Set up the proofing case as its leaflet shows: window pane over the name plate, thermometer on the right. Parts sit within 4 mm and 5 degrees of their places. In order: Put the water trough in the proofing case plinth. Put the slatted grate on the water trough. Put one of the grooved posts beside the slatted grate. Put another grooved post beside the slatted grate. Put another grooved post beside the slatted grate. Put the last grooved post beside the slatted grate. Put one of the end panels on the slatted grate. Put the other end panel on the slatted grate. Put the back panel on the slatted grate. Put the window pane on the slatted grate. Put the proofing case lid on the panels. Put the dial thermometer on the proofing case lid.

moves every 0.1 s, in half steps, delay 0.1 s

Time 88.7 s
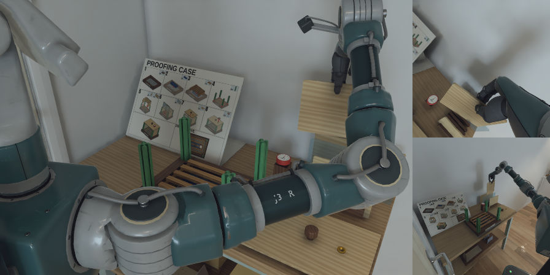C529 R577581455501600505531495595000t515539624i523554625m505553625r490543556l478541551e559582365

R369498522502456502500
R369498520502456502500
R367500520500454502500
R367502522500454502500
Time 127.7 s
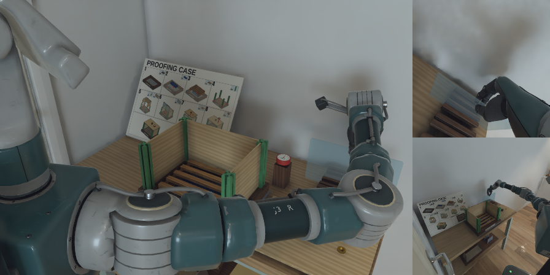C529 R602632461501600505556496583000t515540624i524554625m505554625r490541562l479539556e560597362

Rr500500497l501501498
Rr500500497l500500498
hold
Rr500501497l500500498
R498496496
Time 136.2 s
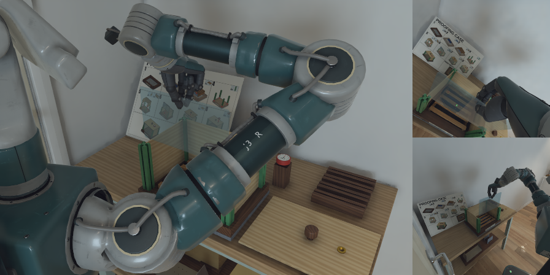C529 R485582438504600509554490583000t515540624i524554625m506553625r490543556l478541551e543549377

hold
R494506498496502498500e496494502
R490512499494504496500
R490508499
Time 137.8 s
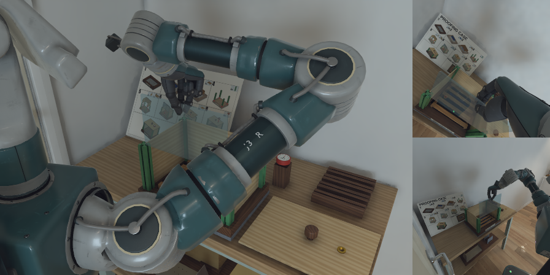C529 R485586438504600506552493585000t515540624i524554625m506553625r490543556l478541551e543550377

R498514498
R498514498
R498510498
hold
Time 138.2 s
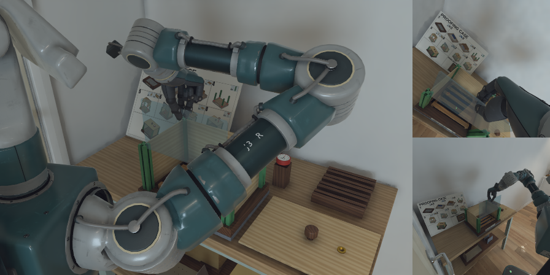C529 R485589438504600506552493585000t515540624i524554625m506553625r490543556l478541551e544551378

hold
hold
hold
R496516498
R496538496
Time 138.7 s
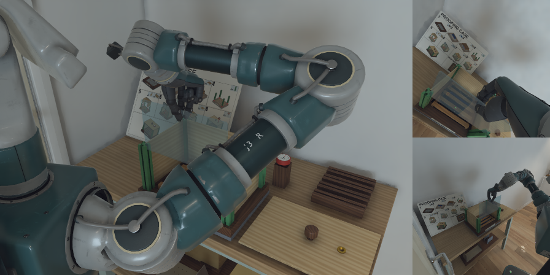C529 R485590438504600506552493585000t515540624i524554625m506553625r490543556l478541551e544551378

R496560496
R498572498502500500500e509526507
R498584498e509530509
R496586496e507536515
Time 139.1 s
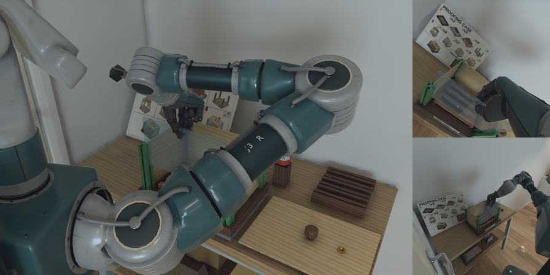C529 R485604439504600507552492585000t515540624i524554625m506553625r490543556l478541551e545556380

R496580496e507534515
R496568496
R496548496
R496532496
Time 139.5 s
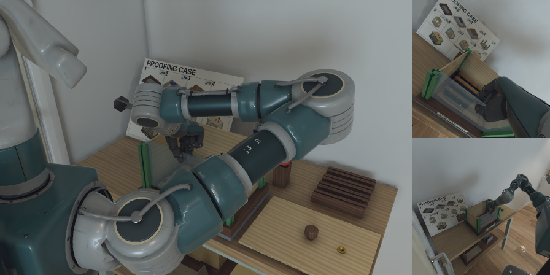C529 R484620438504600507552492585000t515540624i524554625m506553625r490543556l478541551e546562384

R498516498
R498504498
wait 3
R498502498t500508498i499496499m499495498
Rt500501500i500499500m500499500
Rt500499500i500501500m500501500
Rt500499500i500502500m500502500
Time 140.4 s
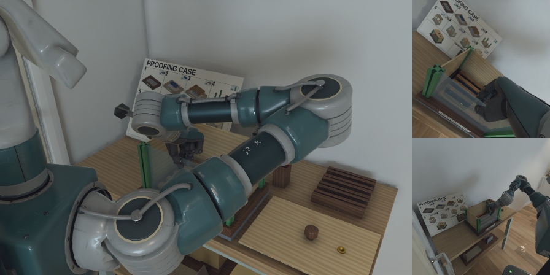C529 R484623439504600507552491585001t515539624i524555626m506554625r490543556l478541551e546565385

Rt500498500i500503500m500502500
Rt500498500i500503500m500503500
Rt500495500i500504500m500505500r500499504l500499502
Rt500497500r500499503l500498505
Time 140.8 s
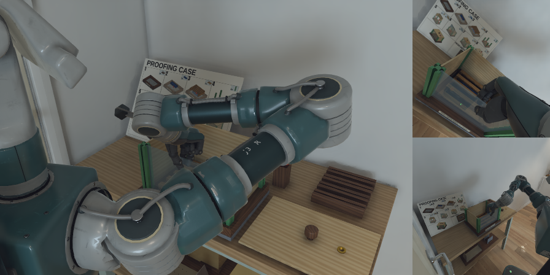C529 R484623438504600507552492585006t515536624i524558626m506557625r490543556l478541551e546565385

Rt500498500r500498507l500499504
Rt500499500r500499504
Rl501500502
Rr500500502
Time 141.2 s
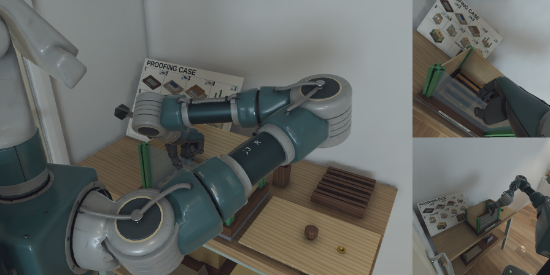C529 R484623438504600507552492585012t515533624i524560626m506560625r490541562l478540556e546565385

Rr500500502l500500502
Rr500500502l500500502
Rr500500502
R498484498t500495500i500505500m500505500
R498456498500498500500t500489500i500511500m500511500l501500501
R515440493500494500500t500485500i500516500m500516500
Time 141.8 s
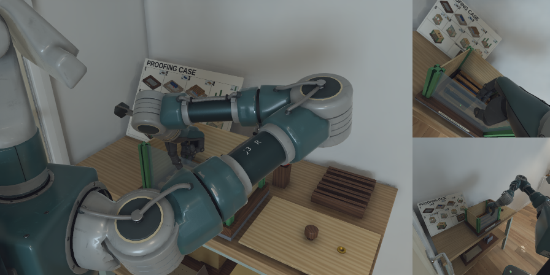C529 R484621438504600507552492585018t515531624i524563626m506563625r490541565l478540559e546564385

R543442485500486500500t500488500l500499501
R568462475498482500500
R582482470498480500500e559544379
R588496469498480500500e550558374
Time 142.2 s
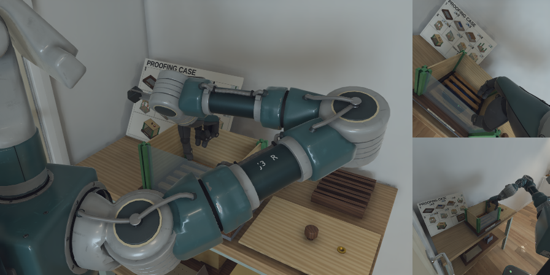C529 R495611435503600507543493590045t515517624i524577626m506577625r490541566l478539560e553565371

R592502467498478500500e538568369
R594504467498478500500
R596508466498478500500
R598512464498478500500
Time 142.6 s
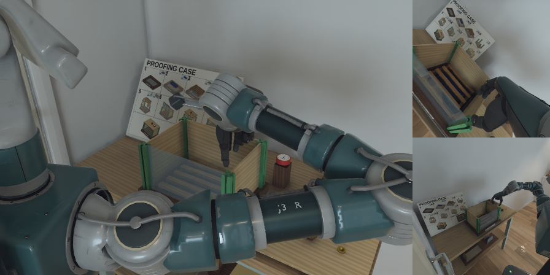C529 R515611428502600505529494596046t515516624i524577626m506577625r490541566l478539560e562578344

R598516466498478500500
R598522466498478500500
R596530466498478498500
R592538467498478498500e479544439
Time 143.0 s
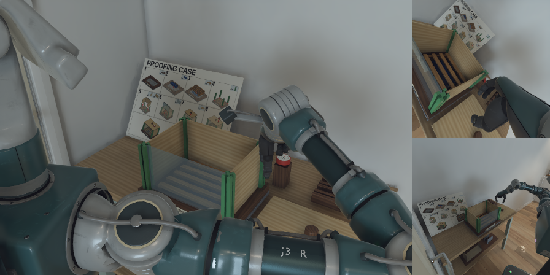C529 R537616421500600504513496599046t515516624i524577626m506577625r490541566l478539560e560592323

R588546469498478498500e480540449
R580560472498478500500
R570578474496476498500
R555586480496478498500
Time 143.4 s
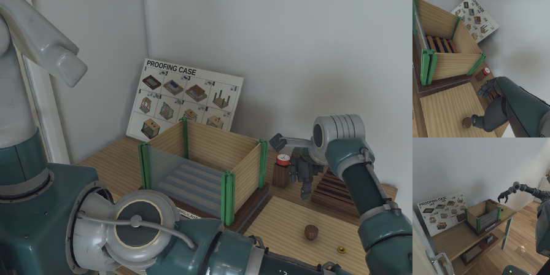C529 R555627414499600502496498600046t515516624i524577626m506577625r490541566l478539560e556599311

R535582485498480498500
R517568491500484498500e498506496
R508552495500488498500e500506500
R502534498e500504502
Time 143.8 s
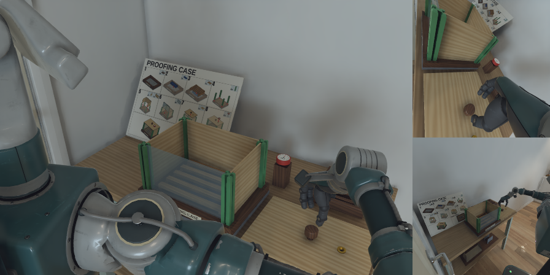C529 R562644412500600500483500598046t515516624i524577626m506577625r490541566l478539560e555600308

R498514500500498500500
hold
R498498498
hold
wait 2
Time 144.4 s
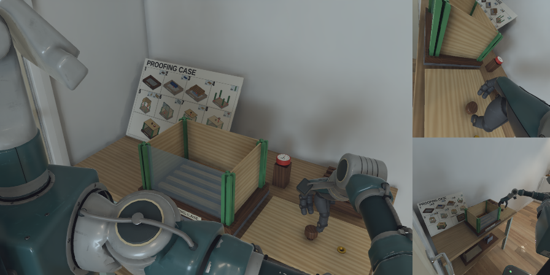C529 R562647412500600500481500598046t515516624i524577626m506577625r490541566l478539560e555601308

R498510498
R498524496
R498536496
R498540498
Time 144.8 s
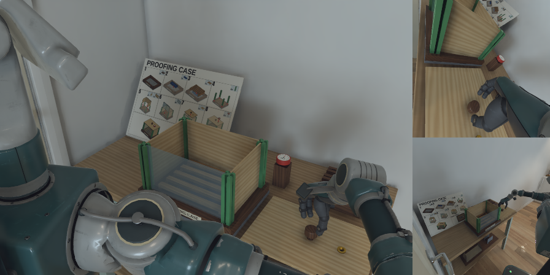C529 R562650411500600500481500598046t515516624i524577626m506577625r490541566l478539560e555601308

R498534498
R498524498
R498510498
hold
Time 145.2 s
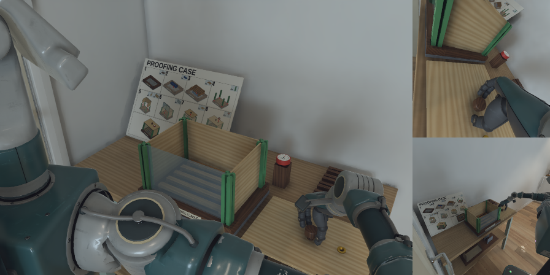C529 R563657411500600500481500598046t515516624i524577626m506577625r490541566l478539560e555600308

hold
R496500500t500504500i500497500m500497500
Rt500506500i500494500m500495500
Rm500495500
Rt500505500i500494500m500495500
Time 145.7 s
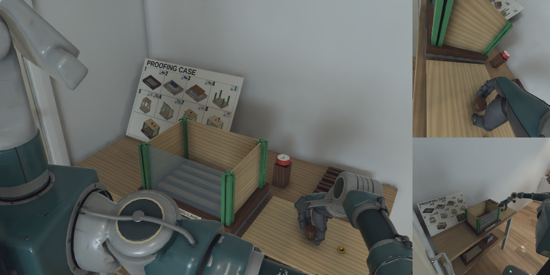C529 R562657411500600500481500598040t515520624i524574626m506575625r490541566l478539560e555600308

Rt500504500i500494500m500495500
Rt500504500i500494500m500495500
Rt500504500i500494500m500495500
Rt500505500i500499500m500495500
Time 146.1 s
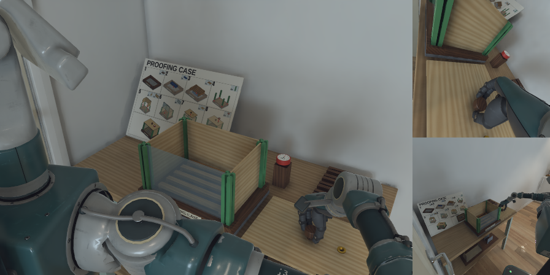C529 R562657411500600500481500598028t515525625i524567626m506568626r490541566l478539560e555600308

R498498498t500505499i499496499m500498499
Rt501513496i498492497m500494497r500500498l501501498
Rt502520494i498488497m500491496r500500497
Rl501501497
Rt502520494i499488497m499490497r500500497
Rm499490496r500500497l500500498
Rt502521494i498488496l500500498
Rm500490496r500500497l500500498
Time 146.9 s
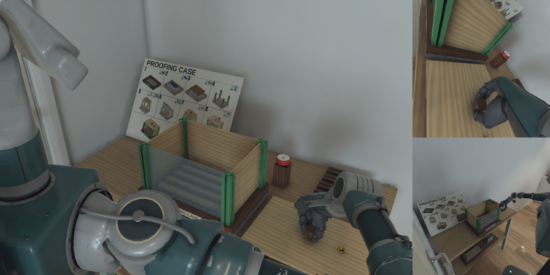C529 R562657411500600500481500598024t515527624i525565626m506566625r490541561l479540556e555600308

Rt502522493l500501498
R498494498i498488496r500501497l500501498
R500474500m500489496l500501498
R498450500e498508498
R496418500t503523493r500501498l500501498e498510498
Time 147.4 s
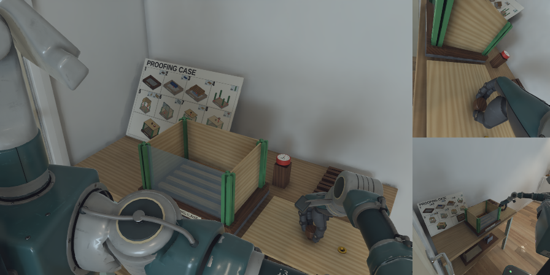C529 R563656411500600500481500598024t515527624i524565625m506566625r490541558l478541553e555600308

R498394500e503500508
R498374500e507494515
R496364502e512486527
R492362505e515484533
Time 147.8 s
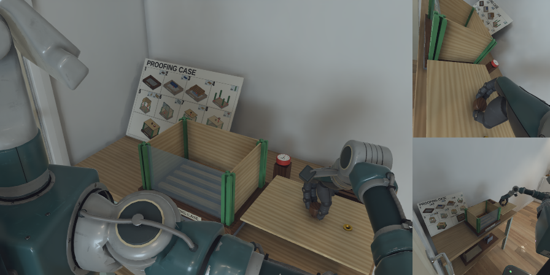C529 R563636411500600500481500598024t515527624i524565625m506566625r490542556l478542551e555601309

R481366514
R449394534
R414426557
R393456571
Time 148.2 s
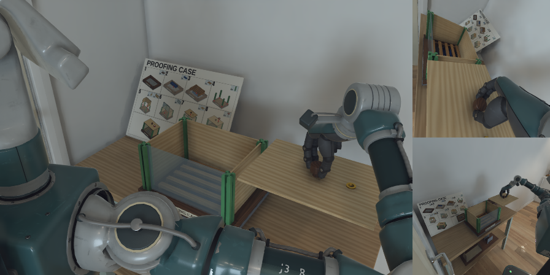C529 R558610414500600501481499598024t515527624i524565625m506566625r490542556l478542551e559595318

R388474575
R386486575
R386492575
R386494575e495444593
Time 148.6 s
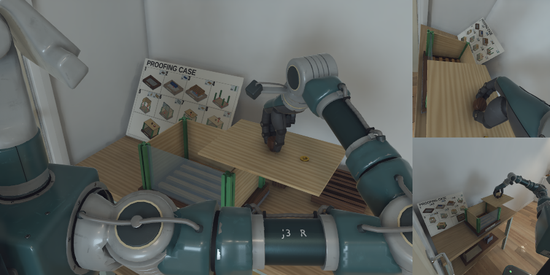C529 R535604431500600500481500598024t515527624i524565625m506566625r490542556l478542551e562584334

R388496575e487442595
R391496573e480446598
R397498566e473456596
R412496557e470462583
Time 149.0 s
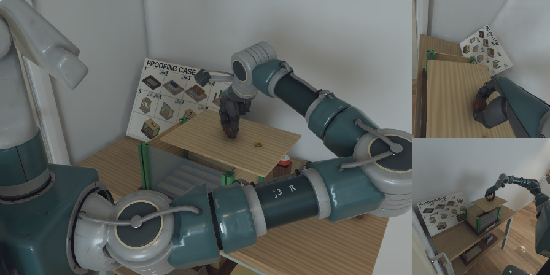C529 R512603447500600499481501598024t515527624i525565625m506566625r490542556l478542551e559572355

R433496543
R464502523
R485510507500500502500
hold
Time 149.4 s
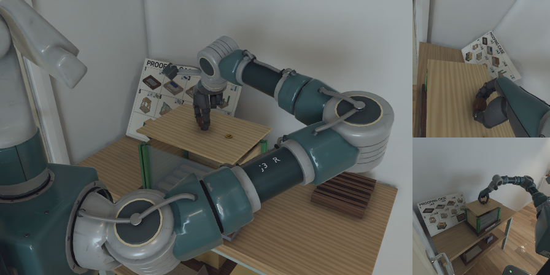C529 R498604457500600500481500598024t515527624i525565625m506566625r490542556l478542551e554566369

R498500498
hold
hold
hold
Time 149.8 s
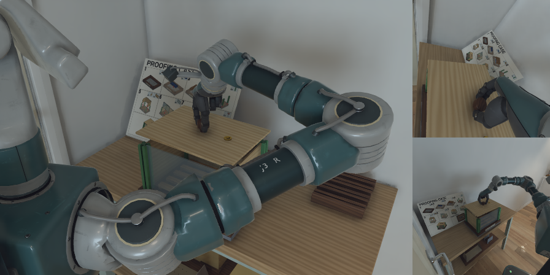C529 R497605457499600500481500598024t515527624i525565625m506566625r490542556l478542551e554567370

hold
hold
R498512498500498500500
R496526498500496500500
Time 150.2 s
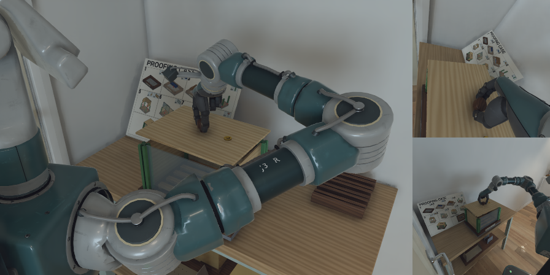C529 R497605457499600500481500598024t515527624i525565625m506566625r490542556l478542551e554567370

R496530496
R498520498
R498514498
R496508498
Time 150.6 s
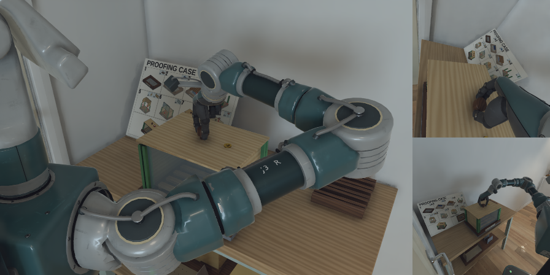C529 R497611457499600499479500598024t515527624i525565625m506566625r490542556l478542551e555569370

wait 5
R498500498t501512497i499494498m500495498
Rt500499500i500499500m500499500
Ri500501500m500501500
Rt500499500i500502500m500502500
Rt500499500i500502500m500502500
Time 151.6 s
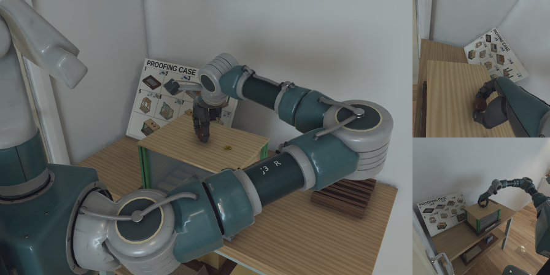C529 R497613457499600500479500598027t515524625i525566626m506567625r490542556l478542551e555570370

Rt500498500i500503500m500503500
Rt500493500i499507500m500506500r500500503l501498502
Rt500495500r500499503l500499502
Rt500497500r500498507l500498505
Rl500499503
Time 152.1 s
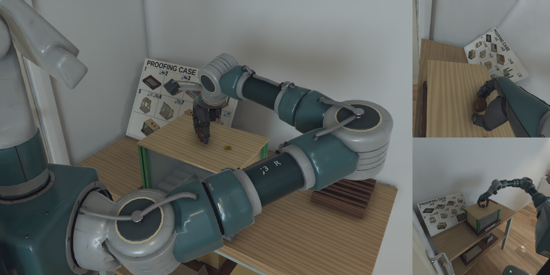C529 R497613457499600499479500598040t515519625i524574626m506574625r490541559l478541553e555570370

Rl501498504
Rr500500502l501499503
Rr500500502
Rr500500502l500500502
hold
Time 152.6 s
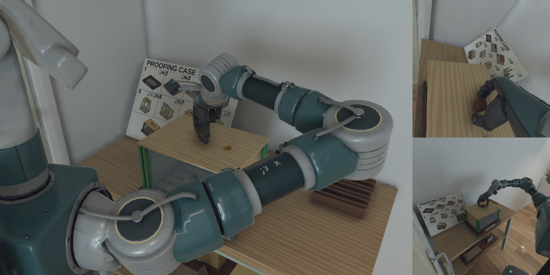C529 R497613457499600499479500598041t515519625i524574626m506574625r490540565l479539558e555570370

R498484498t500495500i500505500m500505500
R498454498500502498500t500493500i500508500m500508500
R518438505500510498500
R555442514500522500500t500496500e501484486
